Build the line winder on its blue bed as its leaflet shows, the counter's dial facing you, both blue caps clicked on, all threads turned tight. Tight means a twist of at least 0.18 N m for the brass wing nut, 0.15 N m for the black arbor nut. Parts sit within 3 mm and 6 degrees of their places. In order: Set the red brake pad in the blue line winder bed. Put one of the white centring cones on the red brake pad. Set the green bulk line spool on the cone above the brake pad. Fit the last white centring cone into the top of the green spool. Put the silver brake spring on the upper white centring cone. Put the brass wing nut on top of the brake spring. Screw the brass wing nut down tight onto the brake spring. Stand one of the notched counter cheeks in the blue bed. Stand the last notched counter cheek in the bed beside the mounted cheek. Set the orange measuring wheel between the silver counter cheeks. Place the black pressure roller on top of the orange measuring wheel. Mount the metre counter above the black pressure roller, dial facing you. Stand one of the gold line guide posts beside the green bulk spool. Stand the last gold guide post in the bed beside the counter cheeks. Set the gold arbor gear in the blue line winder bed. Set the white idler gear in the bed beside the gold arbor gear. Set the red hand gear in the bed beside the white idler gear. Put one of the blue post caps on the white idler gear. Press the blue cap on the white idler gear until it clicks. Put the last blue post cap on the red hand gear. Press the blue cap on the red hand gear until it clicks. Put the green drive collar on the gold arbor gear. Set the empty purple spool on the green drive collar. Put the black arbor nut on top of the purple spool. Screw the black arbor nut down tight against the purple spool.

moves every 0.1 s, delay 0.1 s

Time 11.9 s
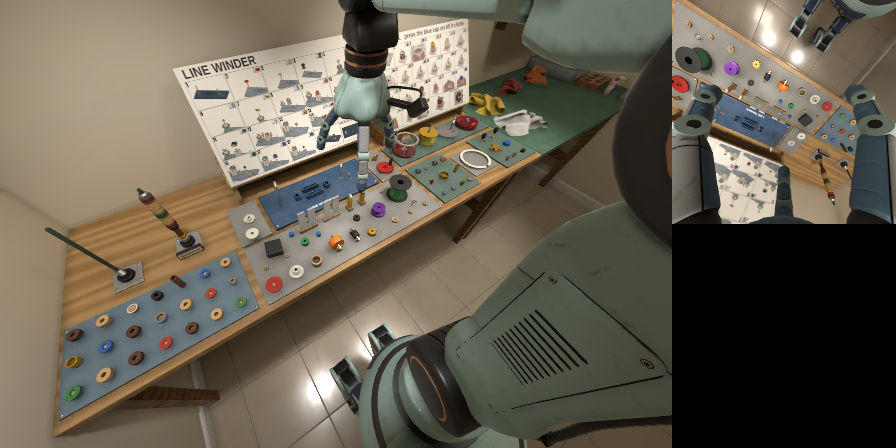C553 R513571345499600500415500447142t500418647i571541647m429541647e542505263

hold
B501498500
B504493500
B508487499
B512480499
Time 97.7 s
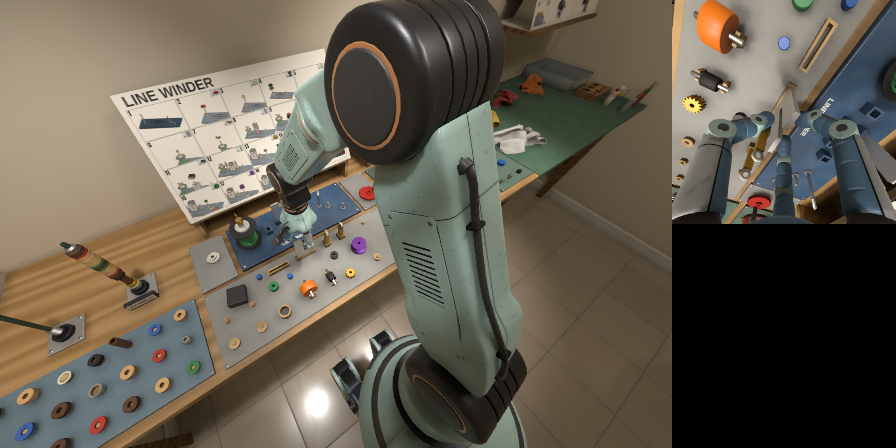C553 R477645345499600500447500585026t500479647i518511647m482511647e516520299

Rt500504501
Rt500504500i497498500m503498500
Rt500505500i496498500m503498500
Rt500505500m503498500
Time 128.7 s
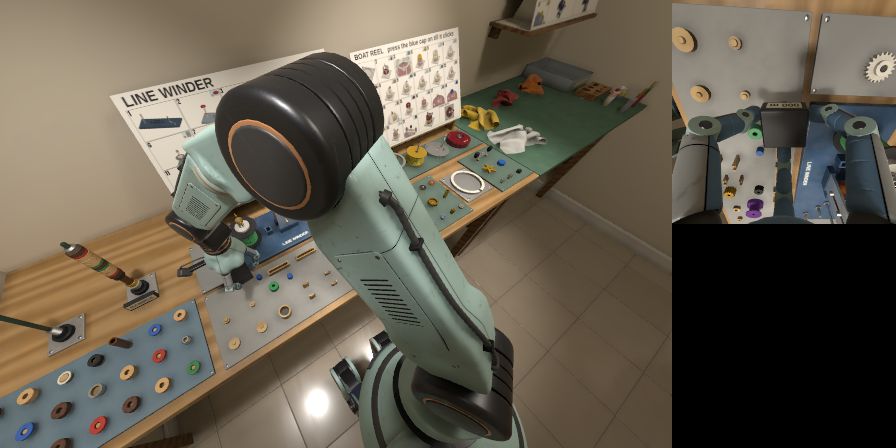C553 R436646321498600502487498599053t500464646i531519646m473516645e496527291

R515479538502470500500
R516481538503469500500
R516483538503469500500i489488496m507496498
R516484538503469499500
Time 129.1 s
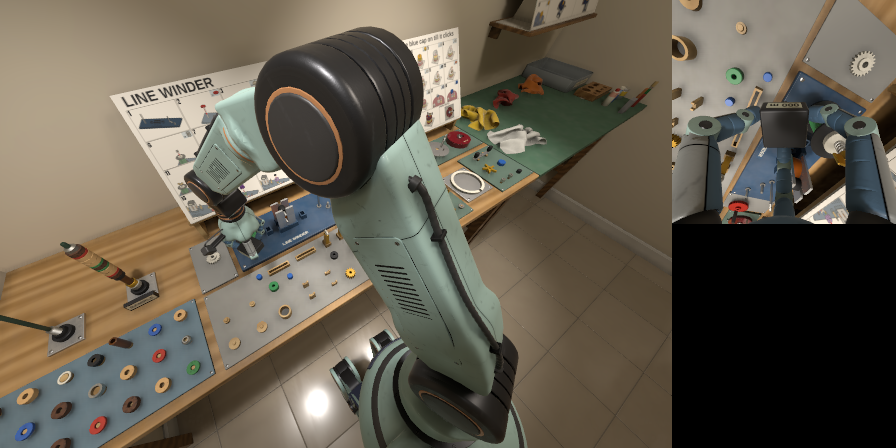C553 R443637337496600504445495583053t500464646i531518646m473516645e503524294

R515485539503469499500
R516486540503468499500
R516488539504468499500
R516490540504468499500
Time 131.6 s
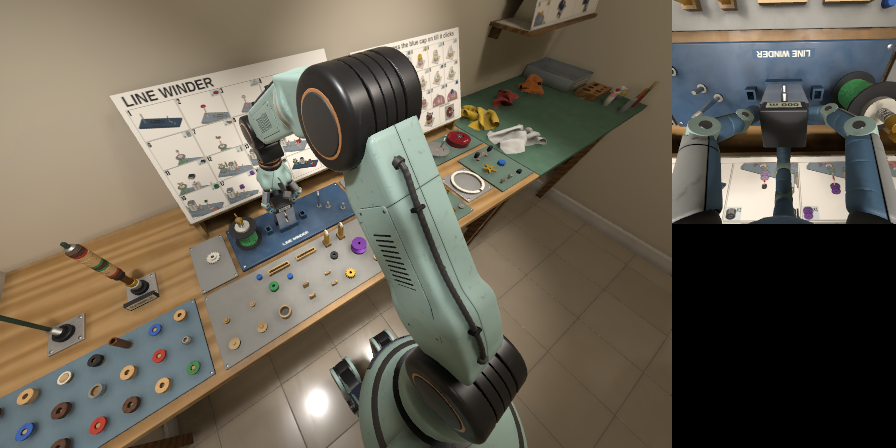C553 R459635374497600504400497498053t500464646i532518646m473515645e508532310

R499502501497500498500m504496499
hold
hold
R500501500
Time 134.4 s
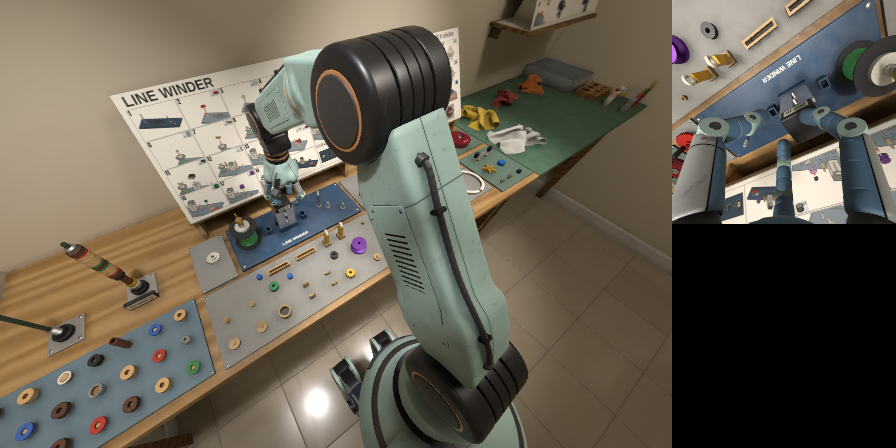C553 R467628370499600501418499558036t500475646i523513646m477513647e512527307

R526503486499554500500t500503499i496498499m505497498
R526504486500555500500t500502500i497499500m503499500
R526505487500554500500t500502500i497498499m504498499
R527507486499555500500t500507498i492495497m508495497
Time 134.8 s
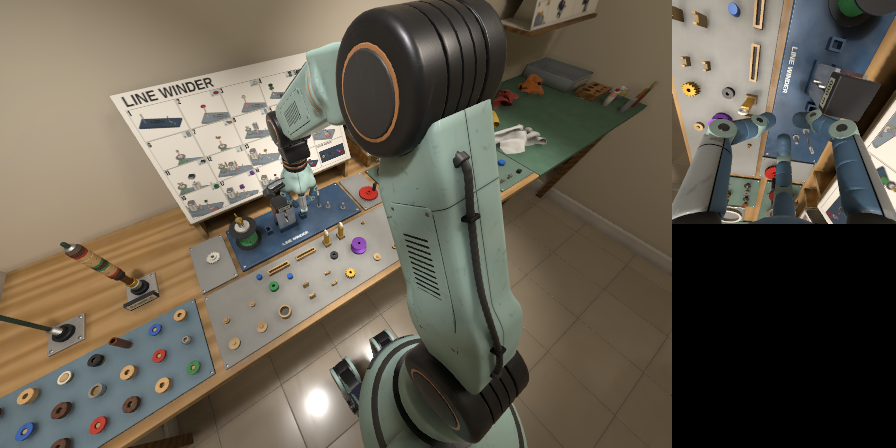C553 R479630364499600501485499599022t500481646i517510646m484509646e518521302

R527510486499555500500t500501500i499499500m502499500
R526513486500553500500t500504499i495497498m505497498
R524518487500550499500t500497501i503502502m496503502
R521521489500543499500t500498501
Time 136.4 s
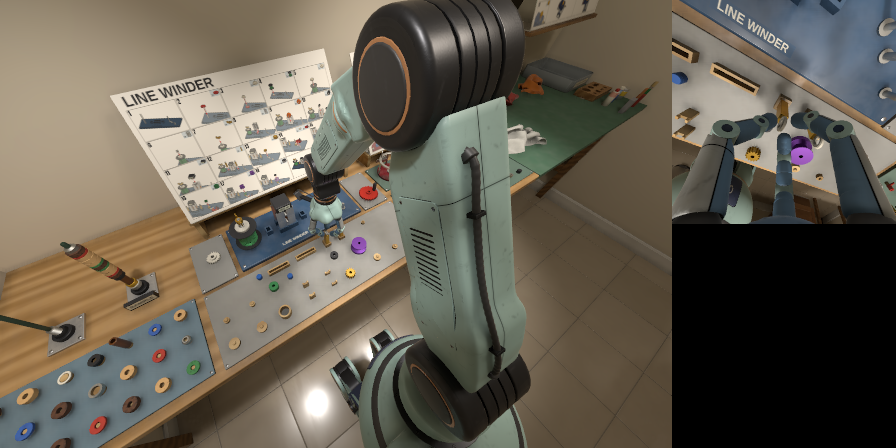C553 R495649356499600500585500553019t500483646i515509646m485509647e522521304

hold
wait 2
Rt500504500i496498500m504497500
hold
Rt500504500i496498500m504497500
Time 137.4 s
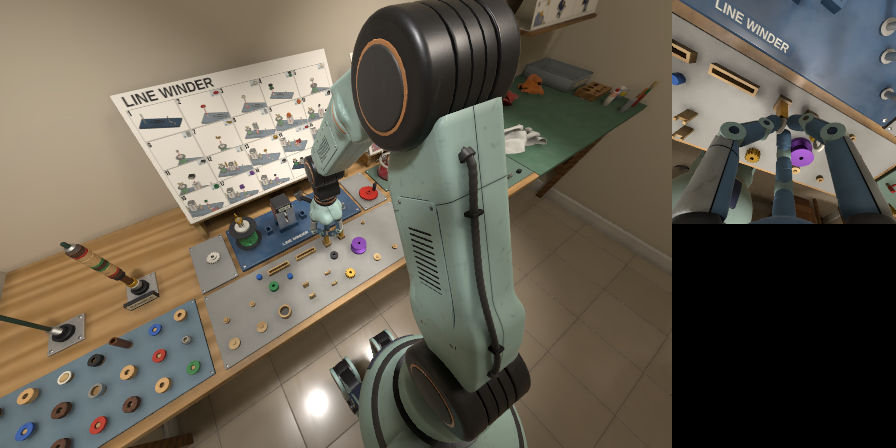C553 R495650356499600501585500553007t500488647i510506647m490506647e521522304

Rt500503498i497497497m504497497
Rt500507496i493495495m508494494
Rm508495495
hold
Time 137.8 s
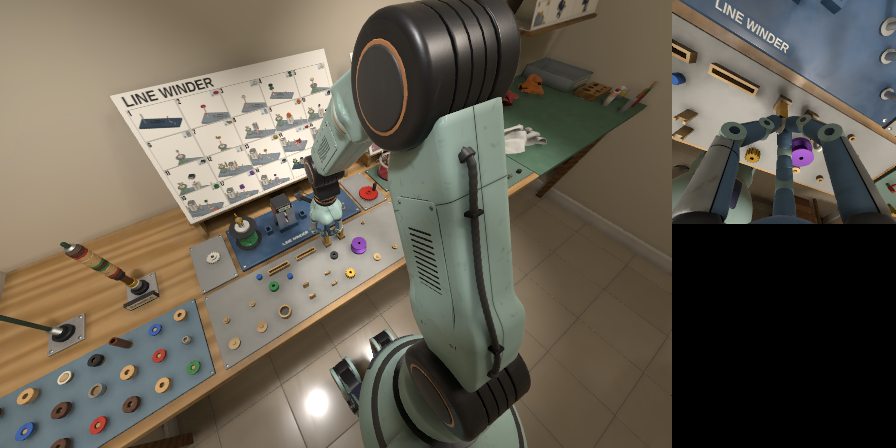C553 R495650356499600501585500553003t500488647i508505646m493505646e521522304

Rm506496497
hold
Rm505495497
Rm506495496
hold
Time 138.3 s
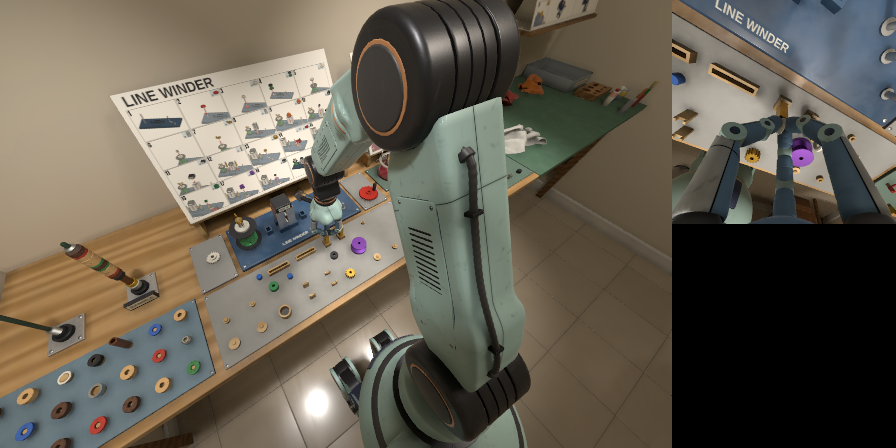C553 R495650356499600501585500553002t500489646i507505645m494505646e521522304

hold
R500489500
R498477499
R492469492
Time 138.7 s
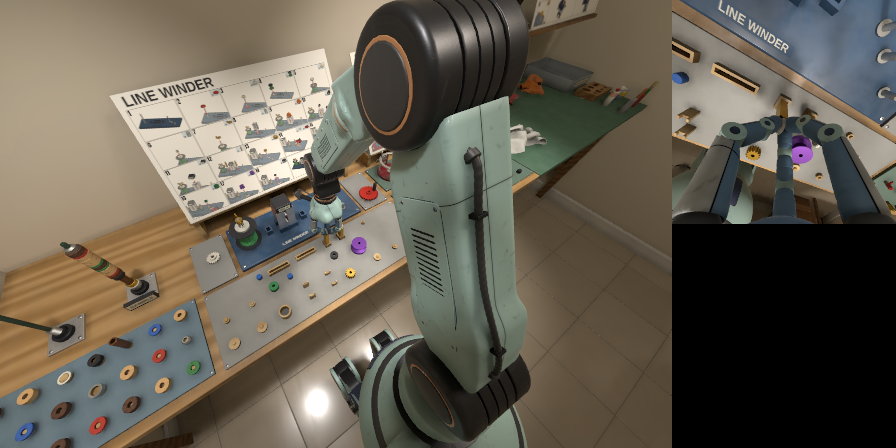C553 R495646355499600501585500553001t500489646i507505645m494505646e522521303

R484467485
R472470484
R461475489
R455483499
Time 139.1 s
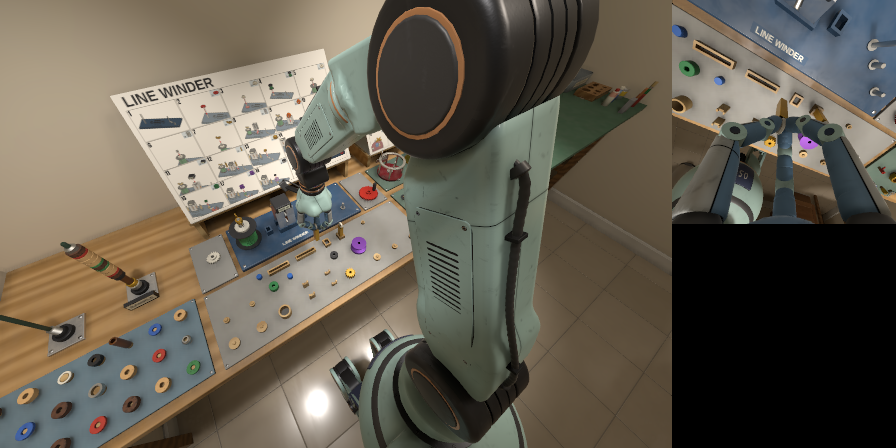C553 R486633350499600501585500553001t500489646i507505645m494504646e524516294

R454490508
R452496516
R454500520
R456505523i496497498
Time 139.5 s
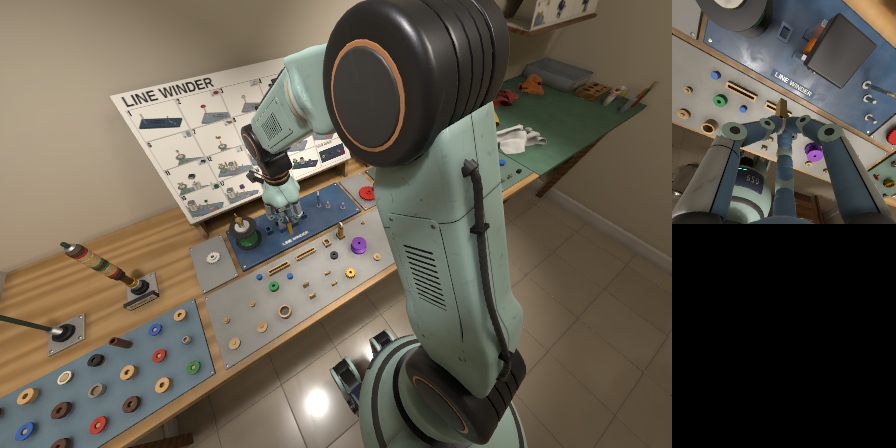C553 R466629354500600500585500553001t500489646i507505645m494504646e516520297

R458509525
R463516524
R470522520
R483523512
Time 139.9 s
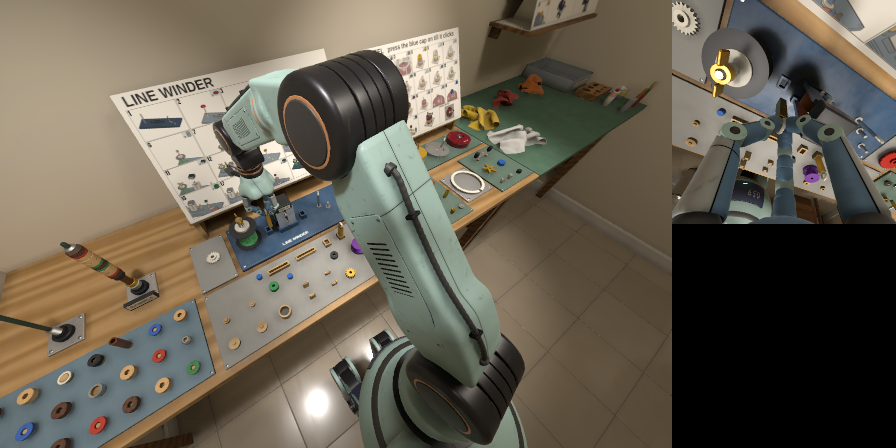C553 R449634364500600500585500553002t500489646i507505646m494505646e504532307

R493520505
R499511501
hold
Rm507495495
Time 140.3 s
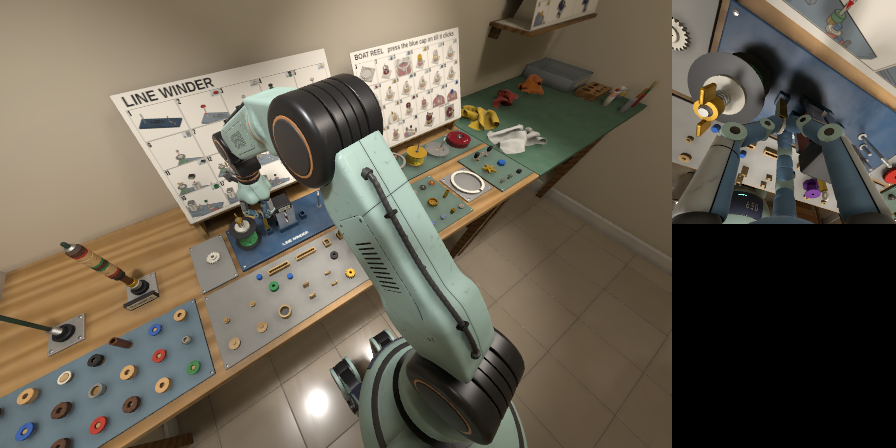C553 R445641366499600500585500553002t500489646i507505646m494505646e499538311

hold
Ri494496496
R500501500501501499500
R500502500501502499500
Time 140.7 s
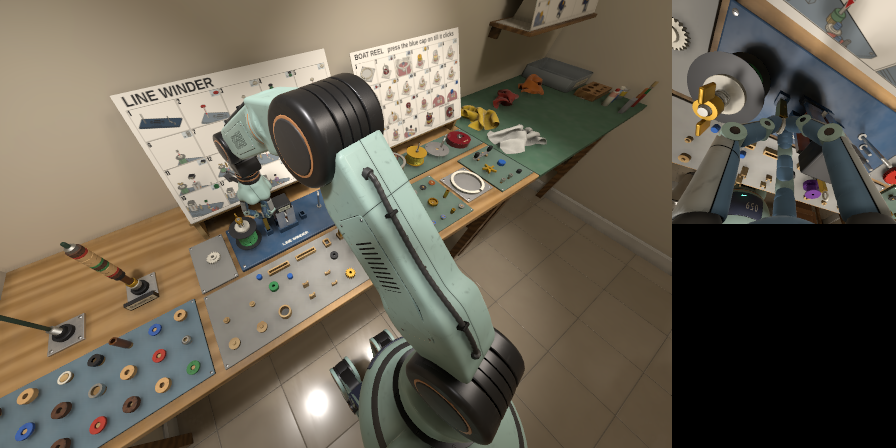C553 R446641366499600501585500553001t500489646i507504645m495505645e500538311

R499504500
R500505500500501499500
R500504500
R500504500
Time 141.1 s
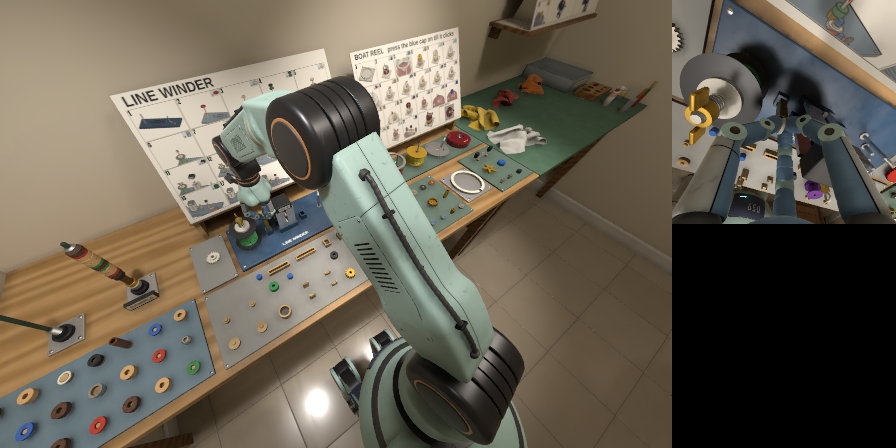C553 R446643366501600501586498551001t500489646i507504645m495504645e499539311

R500504500
R500505500
R500505500
R500505500
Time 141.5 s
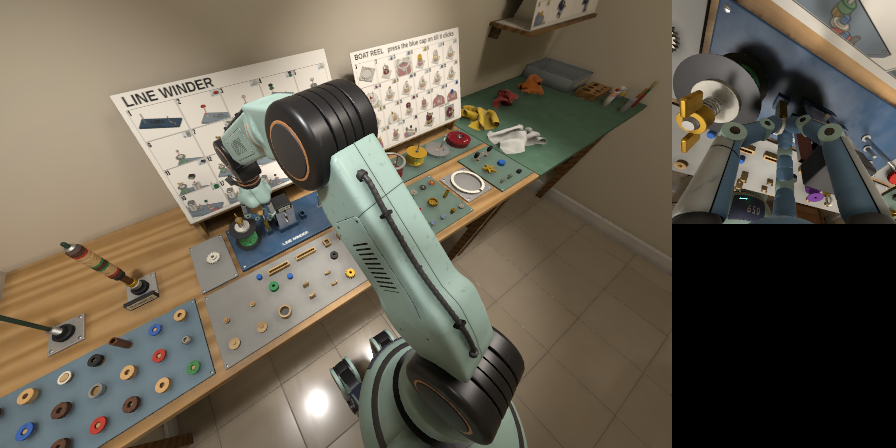C553 R445645366501600501586498551001t500489646i507504645m495504645e498540312

R500504500
R500504500
R500503500
hold
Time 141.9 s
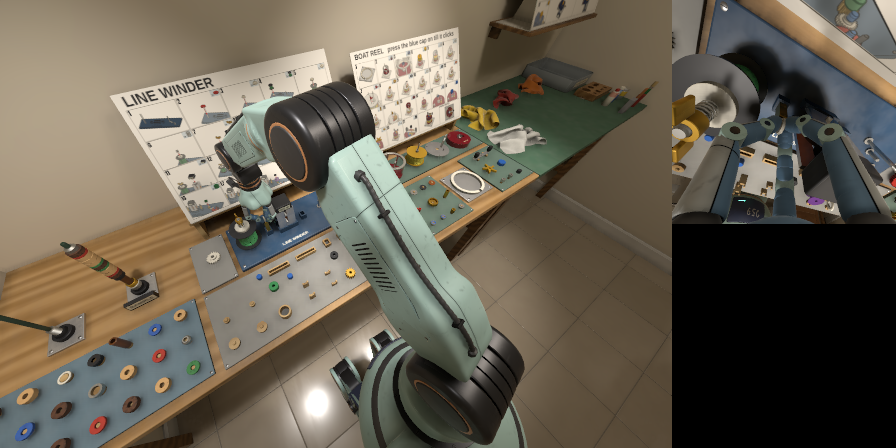C553 R445647366501600501586498551001t500489646i507504645m495504645e498541312

Rm506494496
hold
Rt500505498i496497498m505495497
Rt500502499i499499499m502499499
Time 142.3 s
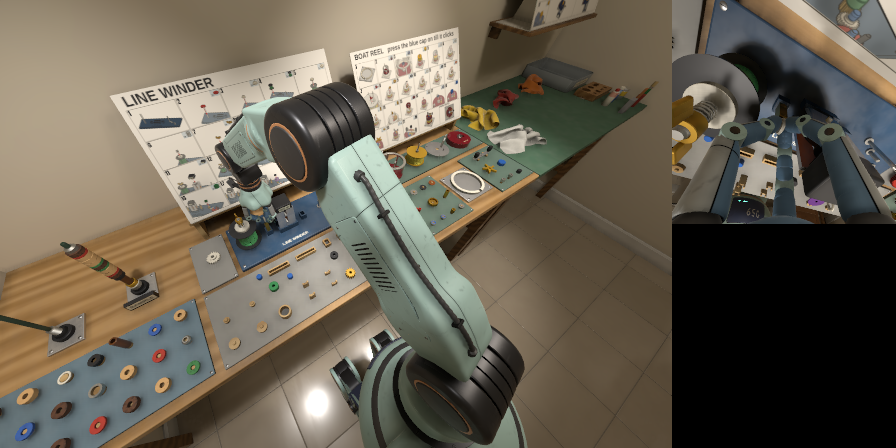C553 R445647366501600501586498551001t500489646i507504645m494504645e498541312

Rt500499500i501501500m499501500
Rt500497500i503502500m497502500
Rt500495500i504502500m496502500
Rt500494499i506503500m492504500
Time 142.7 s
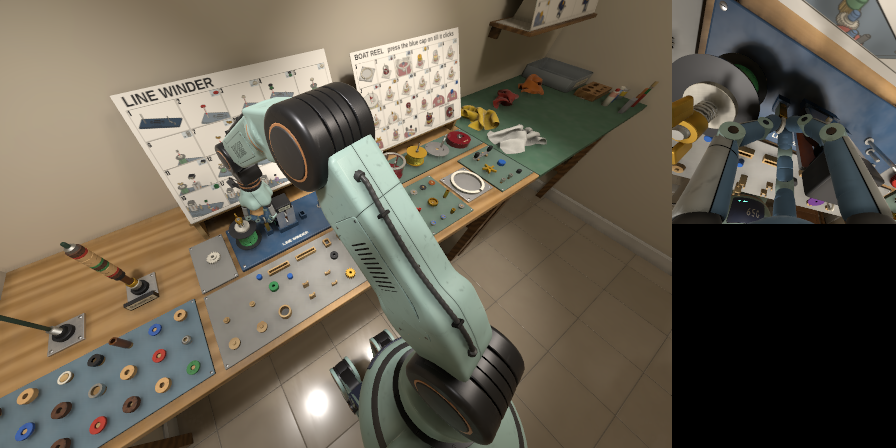C553 R445647366501600501586498551006t500487647i509506645m493506646e498541312

Rt500496500i505502501m493503501
Ri504502501
R500498500t500498501
R499487500t500498501
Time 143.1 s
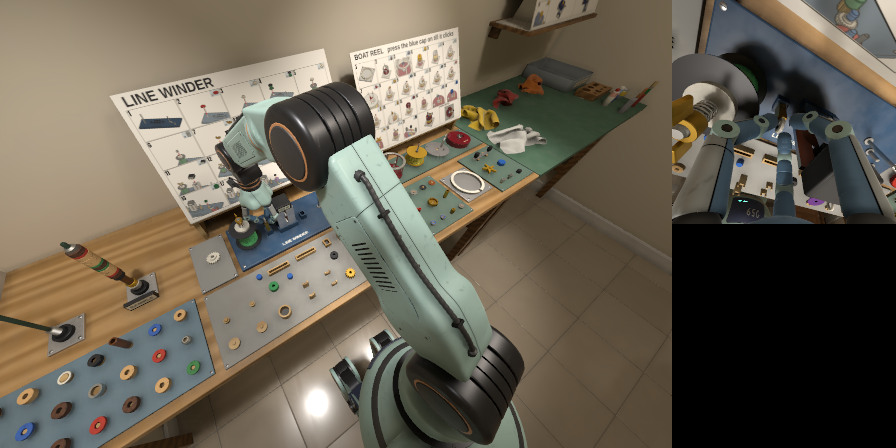C553 R445647367501600501586499551018t500483646i514508646m486509646e498541312

R500475500500499500500m499500500
R502466500500497500500
R505464500500493500500t500501500
R514472499500479500500
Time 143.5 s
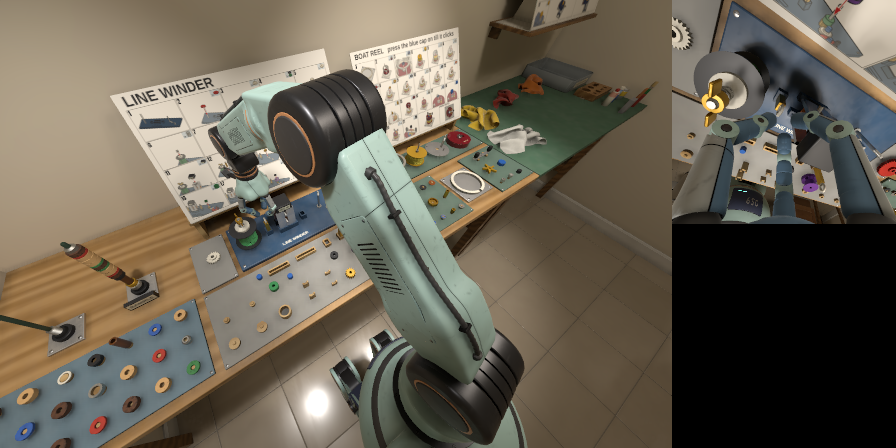C553 R446635367501600501584499554020t500481647i515509646m485509646e500537310

R525481498499463500500
R532488498499453499500
R535494498499448499500
R535499498499447499500
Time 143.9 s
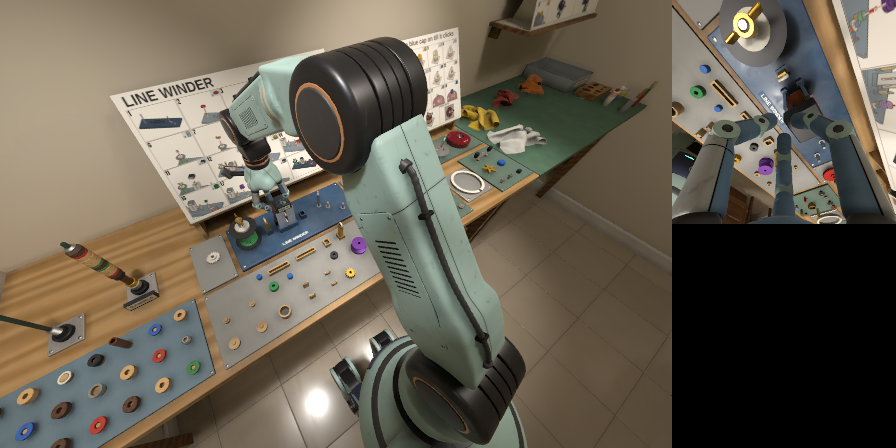C553 R457628366500600502542498591019t500482647i515509646m485509646e507529306

R534501498499447499500
R535502497499446499500
R535504497499446500500
R535505498499446500500
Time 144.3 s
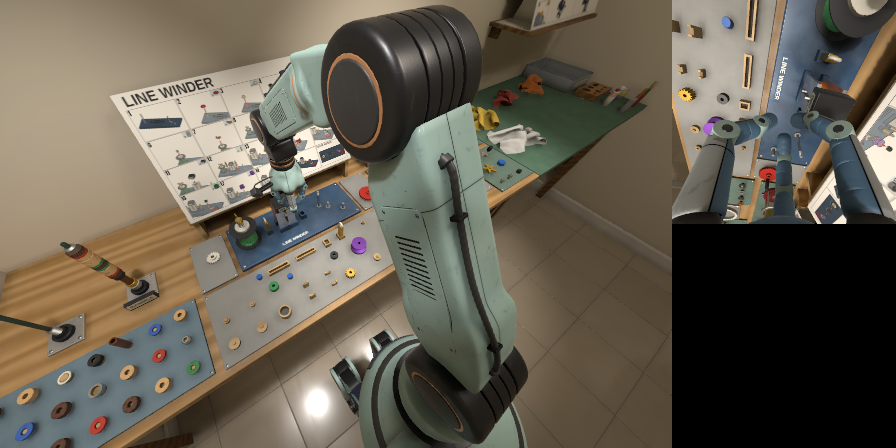C553 R472628364500600501464499593019t500482647i515509646m485509646e515523303

R535507498499446499500
R535508497500446499500
R535510497500446500500
R534511498499447500500
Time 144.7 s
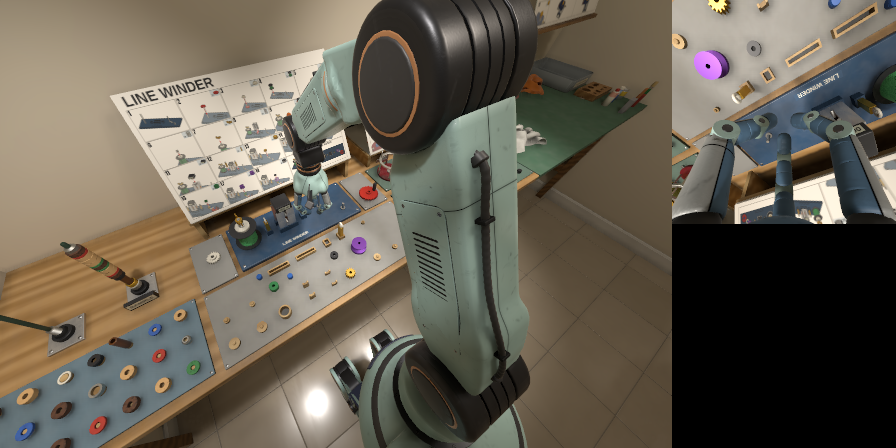C553 R488632363499600501408499539019t500482647i515509646m485509646e522520301

R534514498499447499500
R531516498500452500500
R528518498500457500500
R519518498500471500500
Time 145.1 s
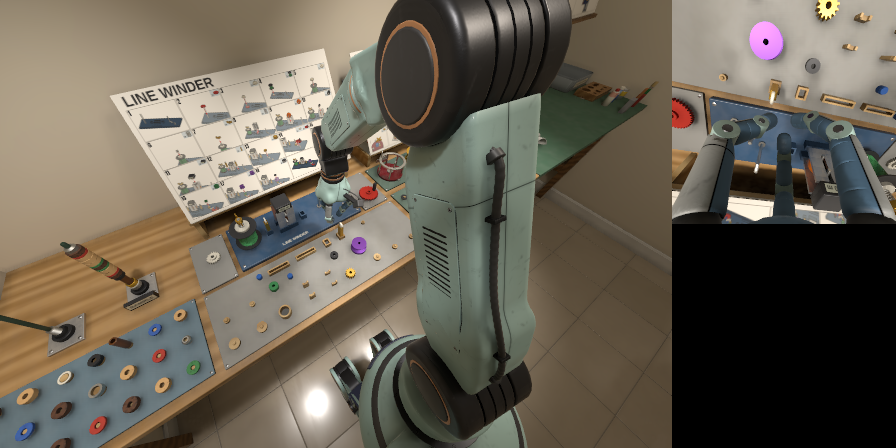C553 R502638363499600500406499466019t500482647i515509646m485509646e526518301

R509516499500485499500
R503510500
R500503500
hold
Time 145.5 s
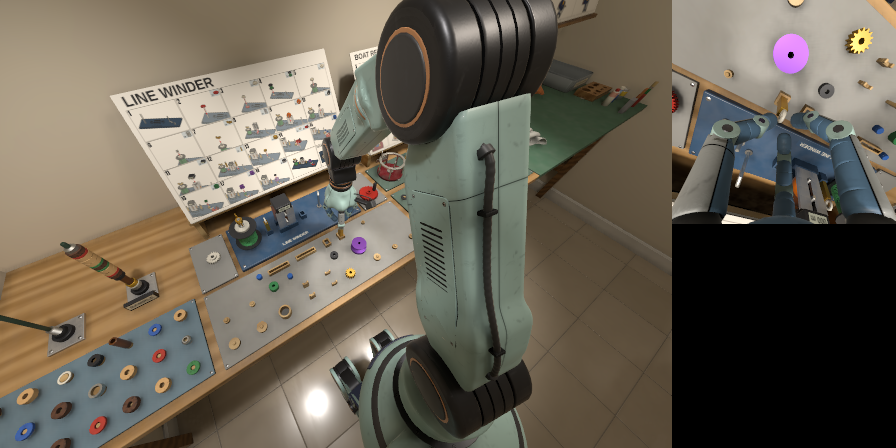C553 R506644362500600500415500447019t500482647i515509646m485509646e527520304

R500500500
R500501500
R500506500
R500511500
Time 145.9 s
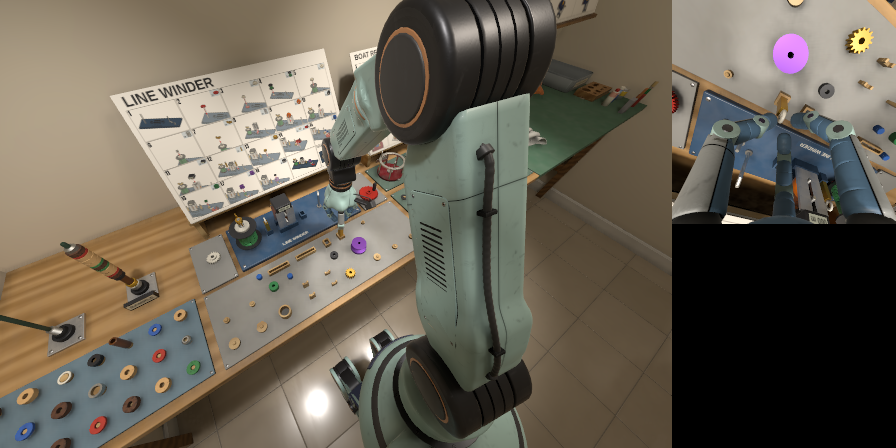C553 R506644362500600500415500447019t500482647i515509646m485509646e526520304

R500513500
R500511500
R500507500501500501500
R500504500
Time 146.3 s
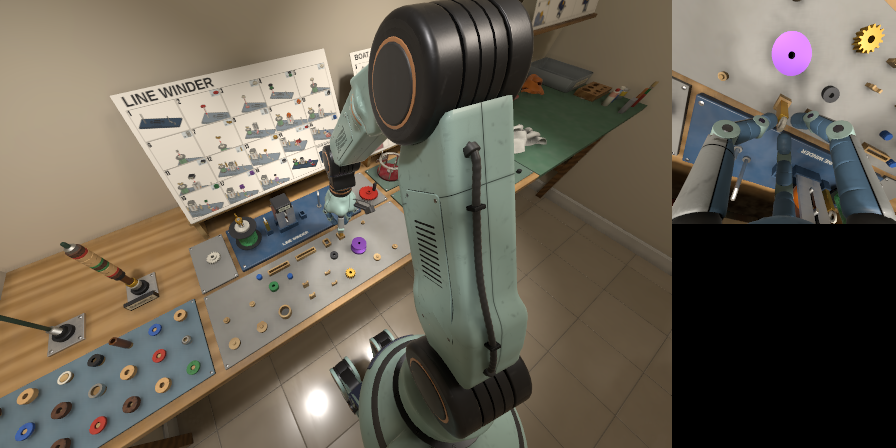C553 R506649362500600500415500447019t500482647i515509646m485509646e525522307

hold
hold
hold
Rt500505500i496498500m504498500
hold
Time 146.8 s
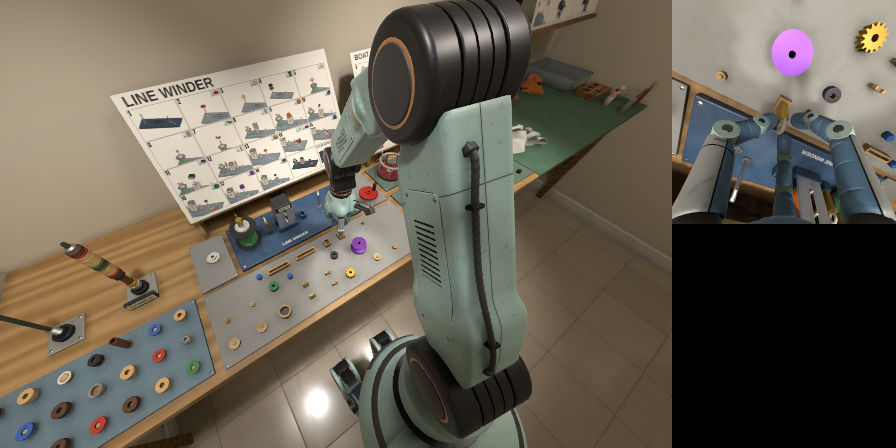C553 R506650362499600501415500447019t500483647i515509646m485509646e525522307

Rt500505500i496498500m504497500
Rt500505500i496498500m504497500
Rt500505500i496498500m504497500
Rt500503500i496497500m502499500
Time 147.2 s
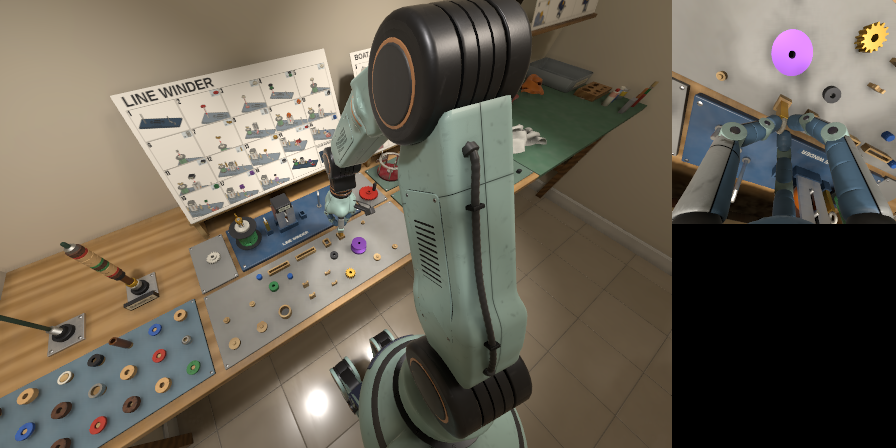C553 R506650362499600501415500447008t500489647i511507647m489506647e525522307

Rt500502499i499499499m502499499
Rt500505497i496497497m506496496
Rt500508496i493495495m509494495
Rm507494496
R500498500m504494497
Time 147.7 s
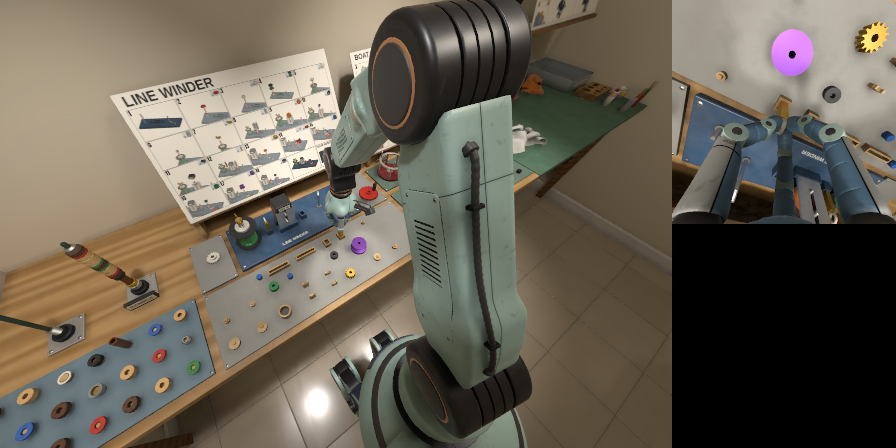C553 R506650362499600501415500447003t500490647i508506646m493506646e525522307

R500488500
R498477501i496495497
R488471507
R475471515
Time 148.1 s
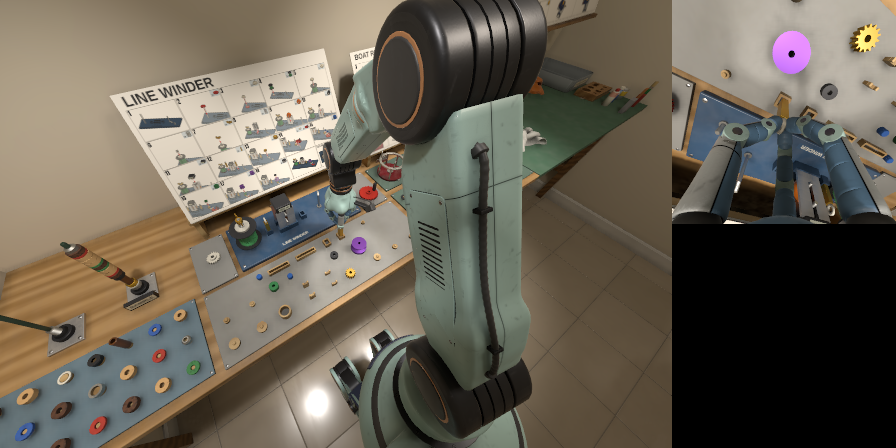C553 R505645362499600501415500447002t500490647i507505645m493505646e526520304

R465476522
R459483525
R455490527
R455497527m503494497
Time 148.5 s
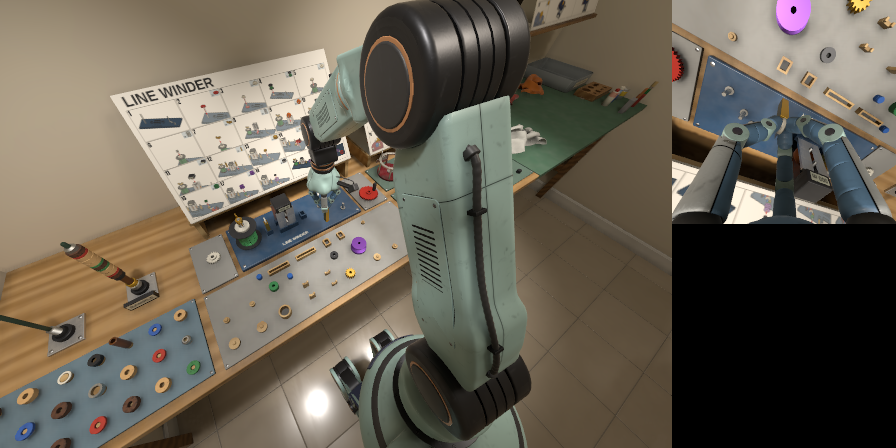C553 R494635369499600501415500447002t500490647i507505645m493505646e522522306

R458506525
R465514521t500508496i497495498
R479519513
R491519505m502494498
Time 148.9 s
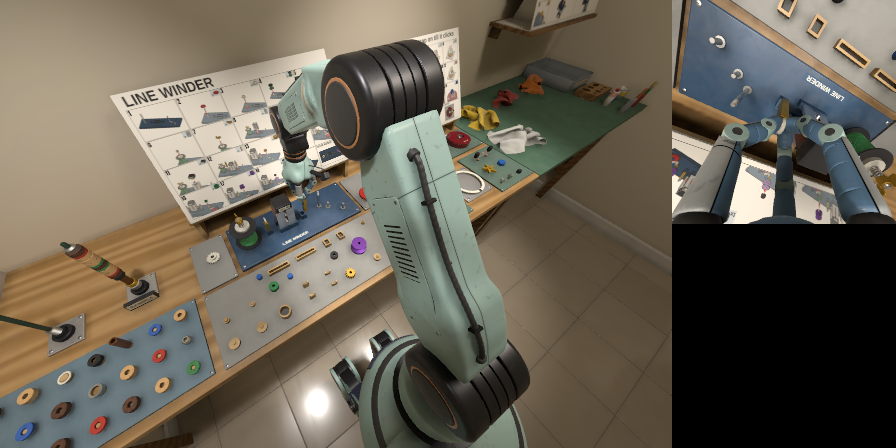C553 R474636381500600500415500447002t500490647i507505645m493505645e513533315

R498511501
hold
hold
Rt500507496i494496496m506496496
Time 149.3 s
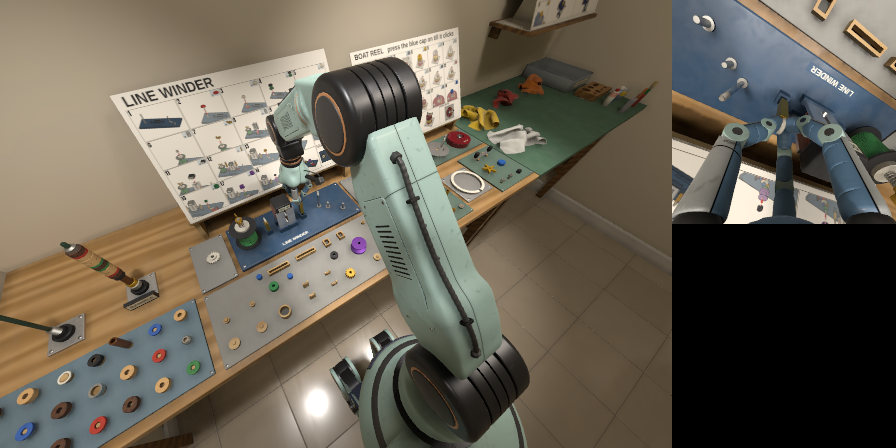C553 R471641383499600500415499447002t500490647i507505646m493505646e511536317

hold
R500501500501498499500
R500502499502497499500
R500504499
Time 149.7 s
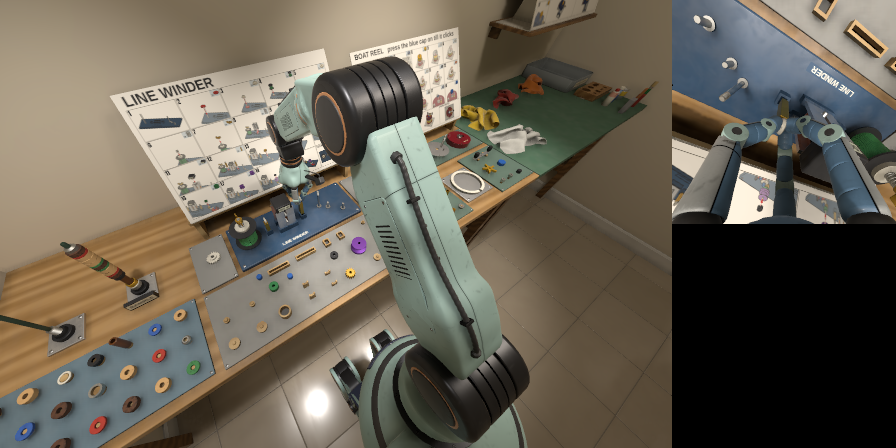C553 R471641383500600501416500446001t500490646i506505645m493505645e511536317

R500504500
R500505500
R500505500
R500505500
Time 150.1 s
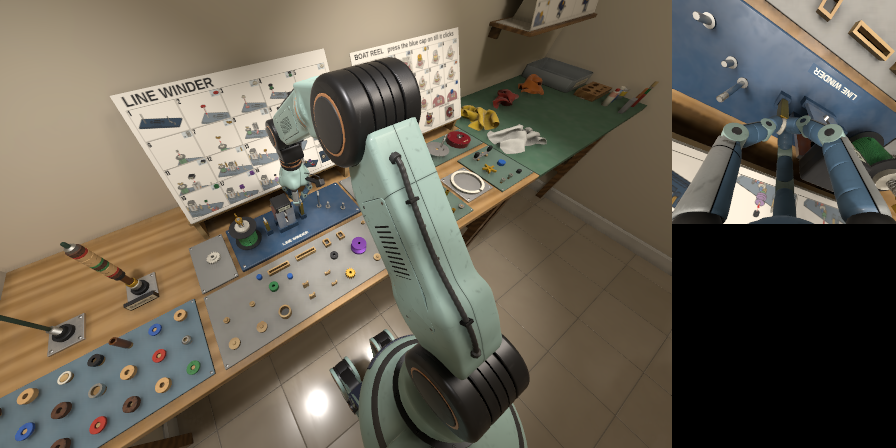C553 R471643383500600502416501445001t500490646i506505645m493505645e510537317

R500504500
R500504500
R500504500t500507497i496495497m505494497
R500505500
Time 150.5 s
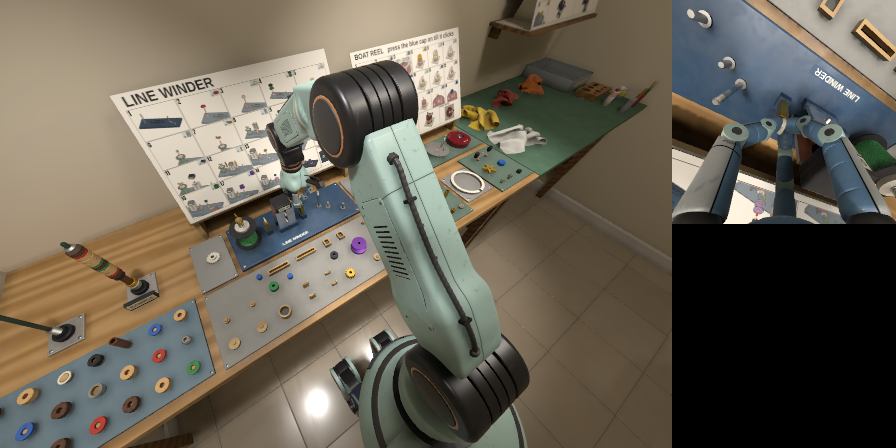C553 R471645383500600502416501445001t500490646i506505645m493505645e510537318

R500505499
R500505499
R500504500
hold
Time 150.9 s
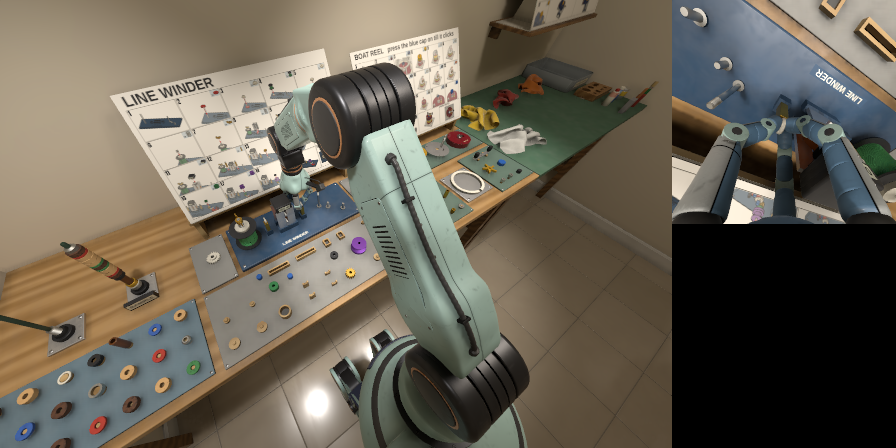C553 R471648382500600502416501445001t500490647i507505645m493505646e510538319

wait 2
R500502500t500504498i498498498m502497498
Rt500499500i499500500m501500500
Rt500498500i502501500m498501500
Rt500496500i503502500m497502500
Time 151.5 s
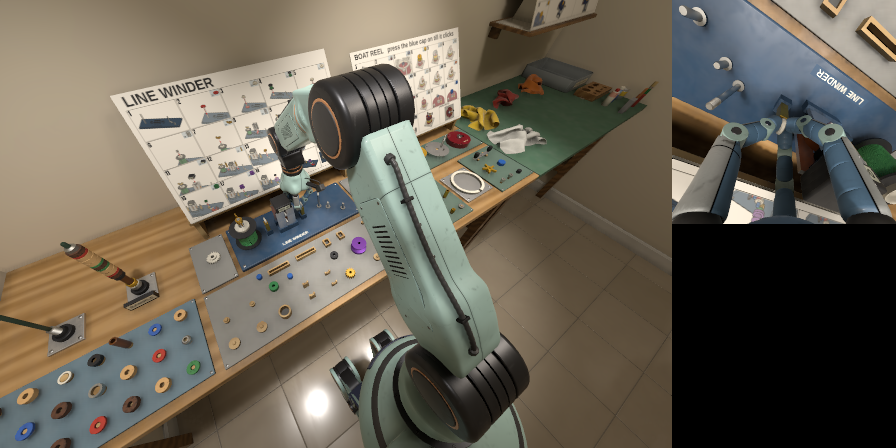C553 R471648383500600502416501445003t500489647i507506645m493505646e509539319

Ri502501500
hold
Rm497501501
hold
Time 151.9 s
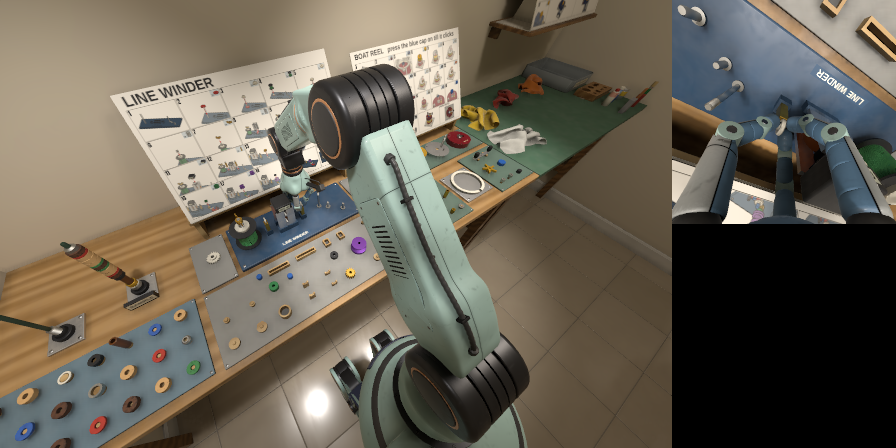C553 R471648383500600502416501445008t500486647i509507645m492506645e509539319

R500496500m497502501
R500489500
R500485500i501500500m498501501
R500485500i502500501
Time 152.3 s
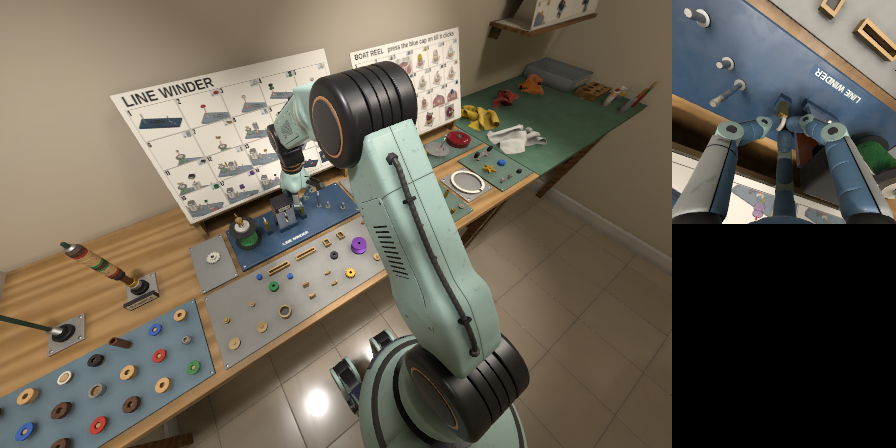C553 R472645383500600502416501445010t500486647i509507645m489508646e510538318

R500489500i503500501
hold
R500499500i502501501
hold
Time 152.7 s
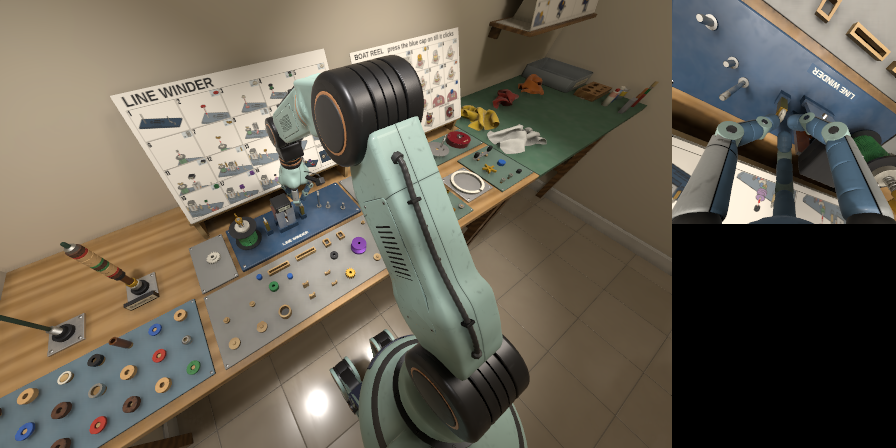C553 R472641382500600502416501445012t500486647i512507646m488508646e511536317

hold
R500487500t500488500i510506500m489505500
R500475499t500482500i516509500m484509500
R504474494
R511480487
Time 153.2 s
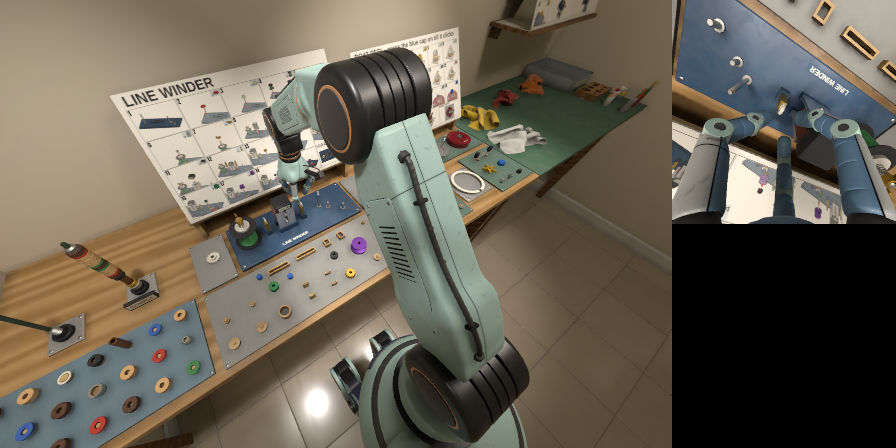C553 R472635382500600502416501445037t500472647i522513647m478513646e512533315

R523489472
R533499457
R538508450499501500500m499500500
R539513448
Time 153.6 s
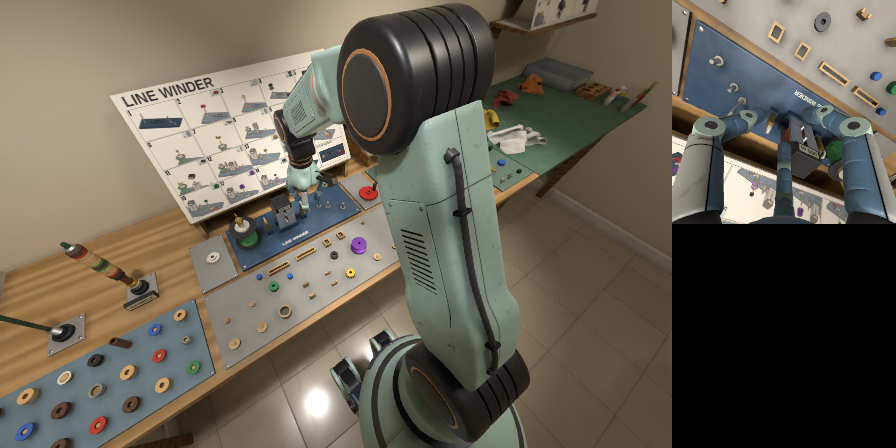C553 R483632368500600503416501445049t500468647i528516647m472517646e518523305

R539518449
R538521450
R538524450498501500500
R536527452
